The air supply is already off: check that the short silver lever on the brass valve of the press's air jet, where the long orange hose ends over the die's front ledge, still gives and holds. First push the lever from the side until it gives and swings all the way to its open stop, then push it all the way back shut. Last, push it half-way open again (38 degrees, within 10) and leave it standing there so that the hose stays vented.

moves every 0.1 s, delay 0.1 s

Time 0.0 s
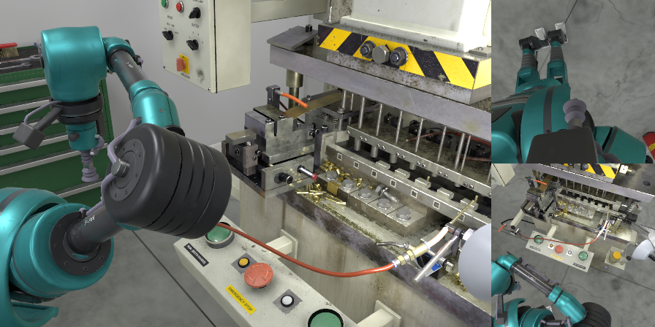C528 R443585400500600500599500485040e483554344

hold
R509504504500501498500
R522510510500503494500
R534515516500504491500
R542518520501505489500e507505507
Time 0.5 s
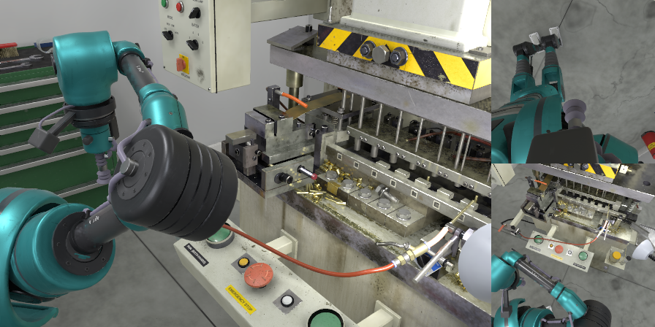C528 R452589405508600500598492481040e485556346

R545519521501505488500e506504507
R546519521501505488500e506503509
R546520521501506488500e506502510
R546520521501506487500e505500512
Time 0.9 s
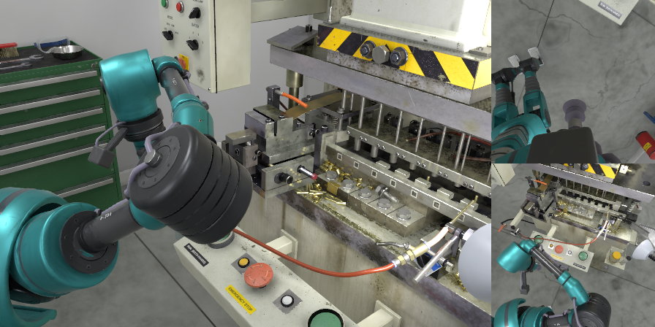C528 R472598414525597499593476473040e488557350

R546521521501505487500e504500514
R546521521501505488500e505500516
R547520520501505488500
R547520520501505487500
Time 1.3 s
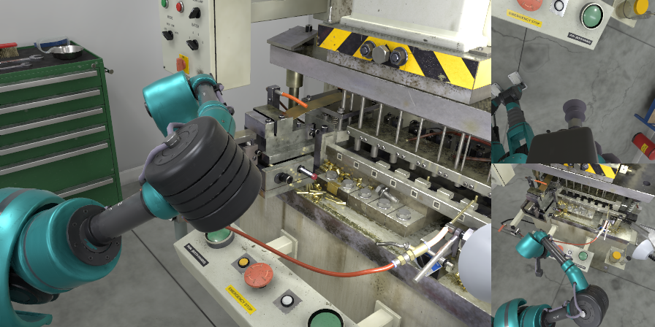C528 R493607423542591497585460465040e491558357

R546521520501506487500
R546521520501506487500
R547521519501505487500
R547521518501505488500
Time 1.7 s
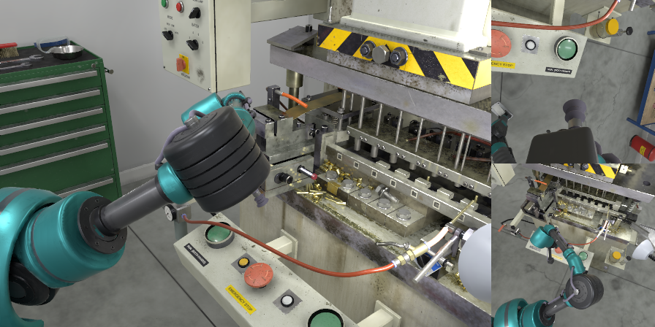C528 R514616431558581493572445458040e494559368

R547521518501505488500
R547522518501505487500
R547522517501505488500
R547522516501505488500
